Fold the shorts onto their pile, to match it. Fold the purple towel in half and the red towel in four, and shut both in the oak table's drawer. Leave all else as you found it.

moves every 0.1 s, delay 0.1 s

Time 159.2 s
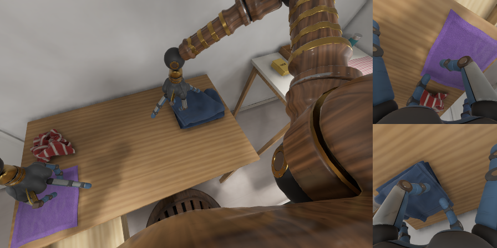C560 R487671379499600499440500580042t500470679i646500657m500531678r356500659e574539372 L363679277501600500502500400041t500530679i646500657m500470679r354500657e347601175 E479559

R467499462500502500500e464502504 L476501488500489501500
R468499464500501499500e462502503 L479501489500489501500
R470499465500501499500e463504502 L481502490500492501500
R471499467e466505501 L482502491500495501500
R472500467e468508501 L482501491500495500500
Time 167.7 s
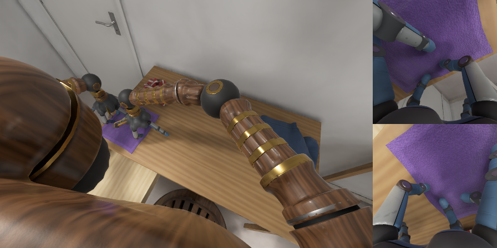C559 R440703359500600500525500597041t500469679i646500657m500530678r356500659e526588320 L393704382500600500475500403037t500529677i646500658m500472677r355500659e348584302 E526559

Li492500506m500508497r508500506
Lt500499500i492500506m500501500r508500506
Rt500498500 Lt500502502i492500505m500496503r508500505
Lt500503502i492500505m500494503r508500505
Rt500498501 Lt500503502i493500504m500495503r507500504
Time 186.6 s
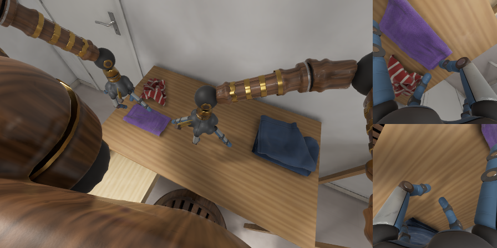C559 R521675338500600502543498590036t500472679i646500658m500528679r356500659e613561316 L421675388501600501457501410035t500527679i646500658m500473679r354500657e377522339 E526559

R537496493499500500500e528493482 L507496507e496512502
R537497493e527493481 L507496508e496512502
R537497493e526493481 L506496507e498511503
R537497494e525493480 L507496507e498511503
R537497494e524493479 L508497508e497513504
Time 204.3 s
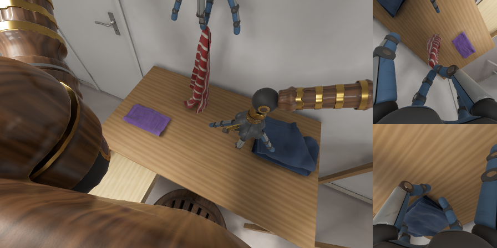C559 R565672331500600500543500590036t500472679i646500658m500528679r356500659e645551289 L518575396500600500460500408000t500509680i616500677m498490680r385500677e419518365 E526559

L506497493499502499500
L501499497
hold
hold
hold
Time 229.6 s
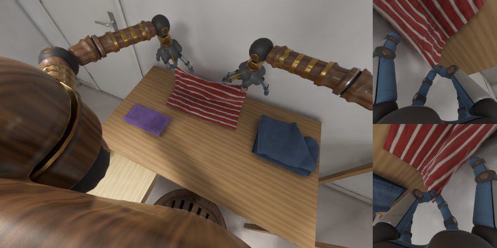C560 R580660403514595529541468585000t500496676i616500677m500510680r385500677e633579300 L484662450515594529459533415000t500508680i616500677m497490680r385500677e394591360 E526559

R503506505502500500500 L504506505
R502502502 L502502501501500499500
R501500499 L501499499
L500498498501500500500
hold
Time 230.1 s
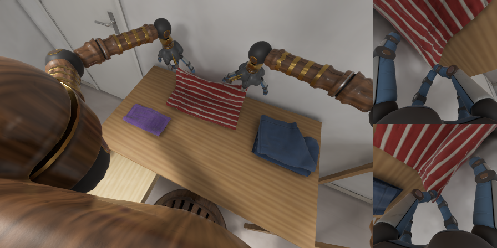C560 R582663407515594531541466585000t500496676i616500677m500510680r385500677e632581301 L485665453515594531459534415000t500508680i616500677m497490680r385500677e396593361 E526559

hold
hold
hold
hold
hold
R499500495 L499499495
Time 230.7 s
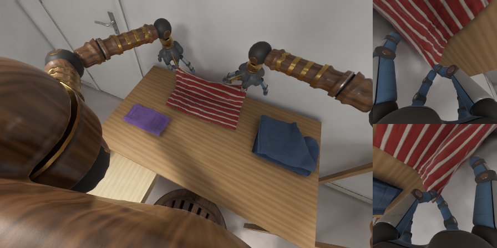C560 R582663406515594531541466585000t500496676i616500677m500510680r385500677e632582301 L485665453515594531459534416000t500508680i616500677m497490680r385500677e396593361 E526559

R498501492501501499500e499499501 L497501491
R497503487501503499500 L496503487499499501500
R496504484501504499500 L495504484
R495506482501504500500 L494505481e493502495
R494506480501505500500 L493506480499500500500
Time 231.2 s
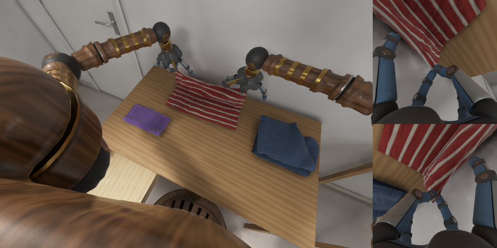C560 R580665401517593531544464582000t500496676i616500677m500510680r385500677e634582299 L483668447514594530459533415000t500508680i616500677m497490680r385500677e394595359 E526559

R494507480501505499500 L494506480498500501500
R494509480500504499500e500505499 L494508479
R494510480500505499500e500505499 L494508480
R494509480501505499500e500508498 L494508481498500501500
R494510481501505499500e499510498 L494509481
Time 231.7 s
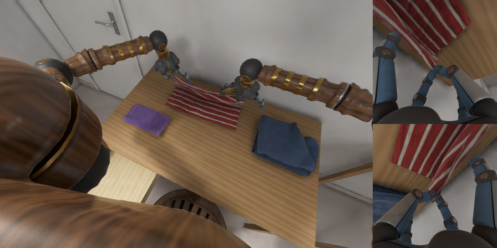C560 R576670391521593531551462577000t500496676i616500677m500510680r385500677e636585297 L479672436513595529459531414000t500508680i616500677m497490680r385500677e387597353 E526559

R495511481501505499500e499510498 L495510480498500501500
R495512481501505499500e498509499 L495511481498500501500
R495512481501505499500e498510499 L495511482498500501500
R495513481501505499500e497512499 L495511482498500501500
R494513482502505498500e497512499 L495512483498500501500
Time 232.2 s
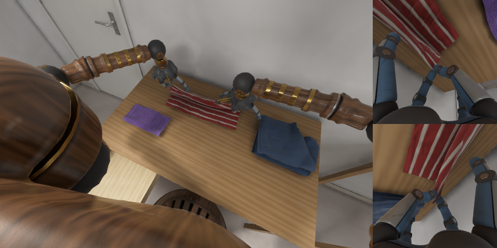C560 R574677381526591531557460571000t500496676i616500677m500510680r385500677e636590296 L476678427511596525459528413000t500508680i616500677m497490680r385500677e383600349 E526559

R495514483502505498500e496511500 L496513484498500501500
R495515483501504499500 L496513484498500501500
R496515485501504498500 L496513485498500501500
R495516485501505498500 L496514486498500501500
R495515486502505499500 L496514487498500501500
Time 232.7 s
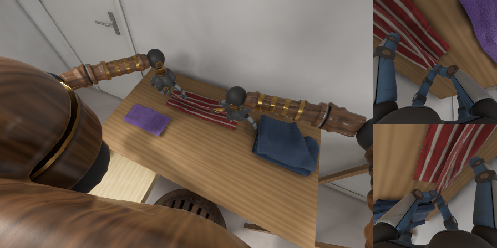C559 R571685373531590531562456565000t500496676i616500677m500510680r385500677e634596295 L474686418510597522458524412000t500508680i616500677m497490680r385500677e381604345 E526559

R496513488502504499500e494510501 L497512489498500501500e501504499
R497511491501503499500 L498509491e502502500
R498507494501502499500 L498506494499500501500e502503500
R500504496 L499503497e502502501
Le502501502
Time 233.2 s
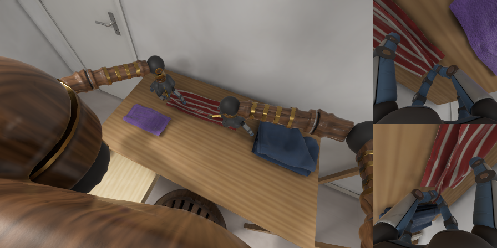C559 R569692368535588532565453560000t500496676i616500677m500510680r385500677e632602295 L472692414508598519458521412000t500508680i616500677m497490680r385500677e380606343 E526559

hold
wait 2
L500499498
R501497500 L501498500
R502494503500499500500 L502494503
R503490507499498501500 L503490507501500499500
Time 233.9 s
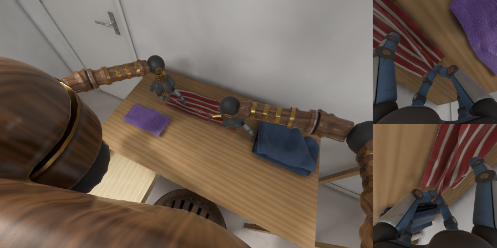C559 R570691368535588532565453560000t500496676i616500677m500510680r385500677e632602295 L472692415508598519458520412000t500508680i616500677m497490680r385500677e381606344 E526559

R505485512499497501500 L505486511
R506481516499496502500 L506483515501500499500
R507480518498495502500e503484503 L507481517e510489514
R508479521498495502500e503482504 L508480519502500500500e511488515
R508479522499495502500e502484504 L509480520502500499500e512490515
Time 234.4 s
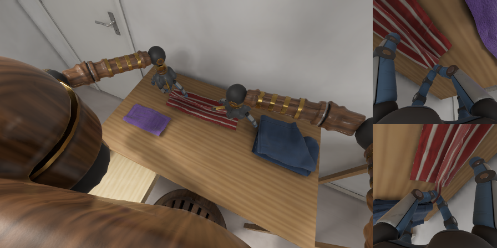C559 R572683377530590531561457566000t500496676i616500677m500510680r385500677e634596296 L475684423510597520458522412000t500508680i616500677m497490680r385500677e383603348 E526559

R509481521499495502500e501487504 L508481521502500499500
R509481522499495502500e500488504 L508482522502500499500
R509482523499495502500e498489505 L509483522502500499500
R510483523498495502500e497488506 L509483522502500499500
R511483523498495501500 L509483523503500499500
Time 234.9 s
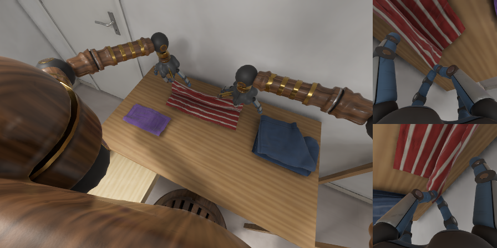C560 R577673390524592531556461573000t500497676i616500677m500510680r385500677e635588298 L480675435511597523458526413000t500508680i616500677m497490680r385500677e389597354 E526559

R511483524499496501500 L510485524503500499500
R510485523499496501500 L510486524503500499500
R510487521499496502500 L510487521503500499500
R509489518499496501500e493494507 L508488518e515493511
R507492514500497501500e493494507 L506491514502500499500e512494509
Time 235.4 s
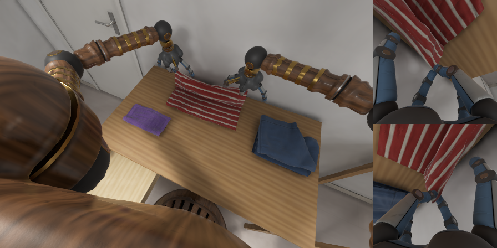C560 R582665403519594529551465579000t500497676i616500677m500510680r385500677e633583300 L485667448513595527459530414000t500508680i616500677m497490680r385500677e396594360 E526559

R504495509 L504494509
R502497503
R501498499
hold
hold
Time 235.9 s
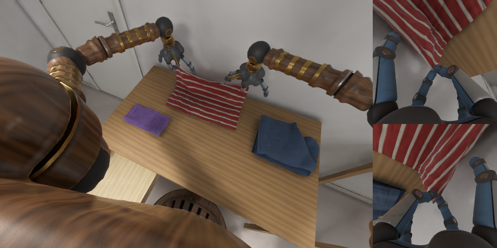C560 R583663407518594530549465580000t500497676i616500677m500510680r385500677e631581302 L486666452514595528459531414000t500508680i616500677m497490680r385500677e398592362 E526559

hold
hold
R500501496 L499501497
R498504493500501499500 L498503493
R497507490500502499500 L497505490500500501500
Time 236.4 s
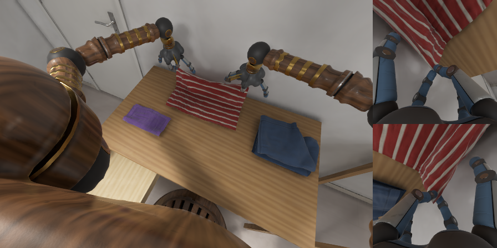C560 R583664406518594530550465580000t500497676i616500677m500510680r385500677e632581301 L486666452514595528459531414000t500508680i616500677m497490680r385500677e398593362 E526559

R496509487501502499500 L496507487
R496512485501503499500 L496510485499500501500
R495513484501503499500 L495511484
R494513484501503499500 L495511484499500500500
R495513484502503499500e499508499 L495512484e495506495
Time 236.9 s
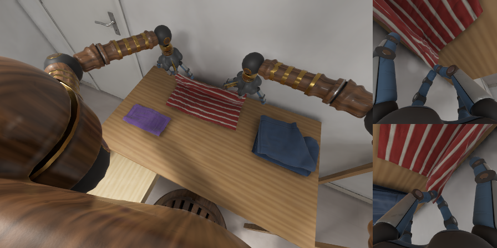C560 R581671399521593530553463577000t500497676i616500677m500510680r385500677e632585300 L483672445513595527459530414000t500508680i616500677m497490680r385500677e395596359 E526559

R495514484502504499500e499507499 L495512484499500501500
R495513484501504499500 L495511485
R495514484501503499500 L496512484
R495514484501503499500 L495513484499500500500
R495513484501503499500 L495512485498500501500
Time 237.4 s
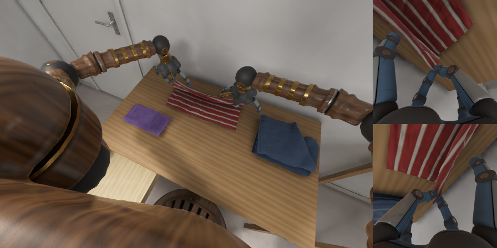C560 R578679391525592531557460572000t500496676i616500677m500510680r385500677e633590298 L480679437512596526459529413000t500508680i616500677m497490680r385500677e390599355 E526559

R495513484501503499500 L496512484
R495514484502504498500e496510500 L495513484
R495514485502504498500e496508501 L495513485499500500500
R495514485501503498500 L496513485
R495513485501503499500 L496513485499500501500
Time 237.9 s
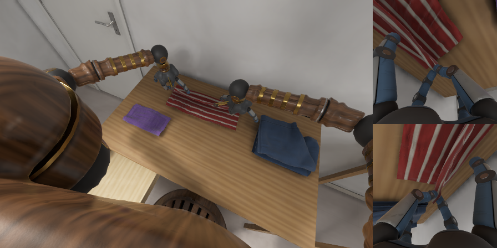C560 R575686383530590532560456567000t500496676i616500677m500510680r385500677e633595297 L478687429511597524459526413000t500508680i616500677m497490680r385500677e387604350 E526559

R495513485502503499500 L496512486499500501500e499504497
R497511487502503498500 L496510487499500501500
R497508490501502499500 L497508490
R497506492 L498506493
R499503496500501500500
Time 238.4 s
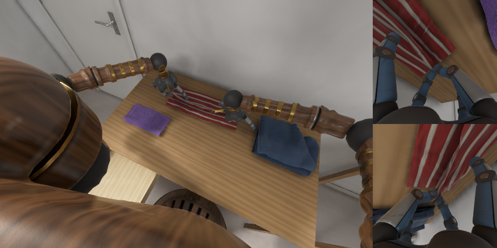C559 R573692377533589532563454563000t500496676i616500677m500510680r385500677e631601296 L475693423510597522458525412000t500508680i616500677m497490680r385500677e385607347 E526559

hold
L501499498
hold
hold
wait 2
R499500496501500499500 L498499495
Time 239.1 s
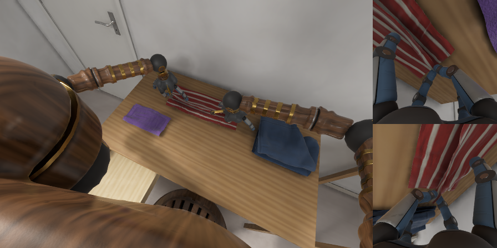C559 R573693377533589532563454563000t500496676i616500677m500510680r385500677e631601296 L475694422510597522458524412000t500508680i616500677m497490680r385500677e384607346 E526559

R498502493502501498500 L497499491499500499500
R497504490503502498500e497503501 L496500487499501498500
R496505488503502498500 L495502486499501498500
R496506487503502498500 L495505487499500497500
R496507488503502497500 L497507490499500497500
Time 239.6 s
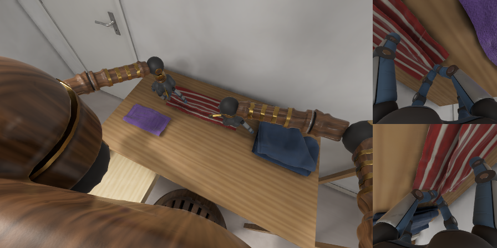C559 R571695373537586535563449559000t500496676i616500677m500510680r385500677e630603296 L473695417513597521458524412000t500508680i616500677m497490680r385500677e381609343 E526559

R497507489503501497500 L499508495499500498500
R497506491 L500509498499500498500
R499504494501500499500 L501508500499500499500
R500502495 L502506500
R500501497 L502503500
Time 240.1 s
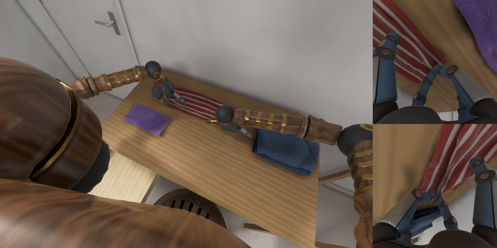C559 R570698369540584537562445557000t500496676i616500677m500510680r385500677e629607295 L473700416516597519459524412000t500508680i616500677m497490680r385500677e380613339 E526559

hold
hold
L500498499
Le501497503
hold
hold
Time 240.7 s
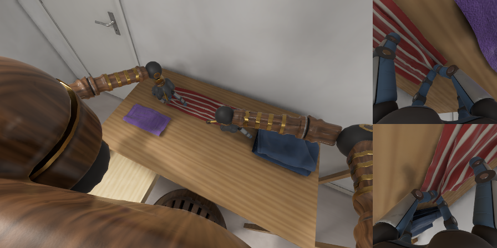C559 R570699368540584537562445557000t500496676i616500677m500510680r385500677e629607295 L473701416516597519459524412000t500508680i616500677m497490680r385500677e381613340 E526559

R499499496 L499499496
R498499494e498499502 L498500493
L498500494
hold
hold
